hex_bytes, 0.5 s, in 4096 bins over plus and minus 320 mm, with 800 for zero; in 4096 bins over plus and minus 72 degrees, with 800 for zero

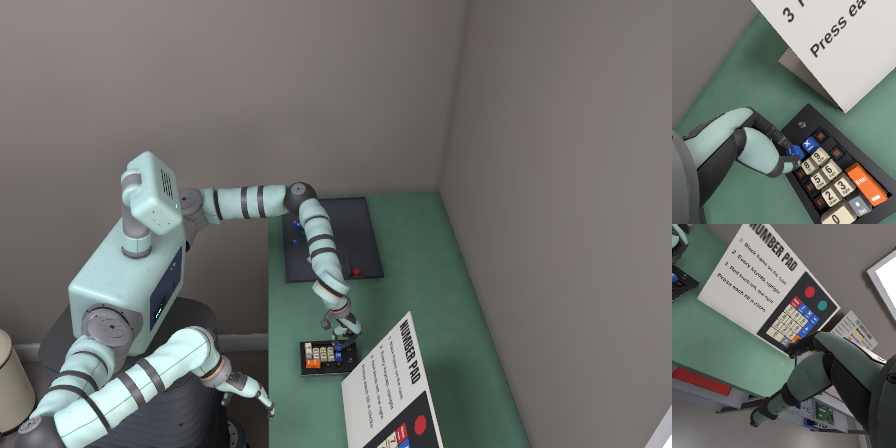R -150 1108 750, 0 100 0, 98 0 -21, 81, tips 13 -10 103, 18 89 104, 3 90 105. L 49 1278 1060, -35 94 -3, -93 -35 -8, 6, tips 13 -24 104, 13 -48 106, 5 -37 54. Camera 1331, 2 63 77, 100 -3 0

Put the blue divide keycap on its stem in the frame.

8018008008008008000008008008008008008008008008007FD7EE830800800800FFF80B8158068007ED803800800800
